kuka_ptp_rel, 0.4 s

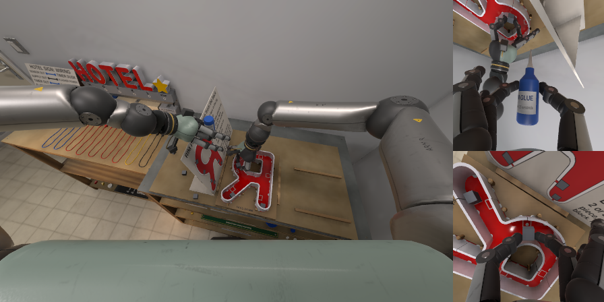R joints 83 30 -104 100 -62 -4 137, 492 -63 97, -1 22 -98, 93 36 8, 18, tips 0 -19 145, 23 99 132, 0 17 147, -23 96 135. L joints 113 58 -117 136 -28 -16 16, 496 59 330, 46 -62 -63, 80 59 0, 27, tips 0 24 144, 23 -78 145, 0 -21 146, -23 -78 145. Torso joints 894. Base. Head 0 55. Camera 128 1 729, 57 0 -82, 0 -100 0

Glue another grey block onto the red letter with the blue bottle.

R: PTP_REL {A1 -0.01, A2 0.14, A3 -0.02, A4 -0.17, A5 0.03, A6 0.10, A7 -0.29}
R: GRIP(15.0)
L: PTP_REL {A1 -0.27, A2 -0.12, A3 0.02, A4 -0.21, A5 0.28, A6 0.35, A7 -0.48}
L: GRIP(12.2)
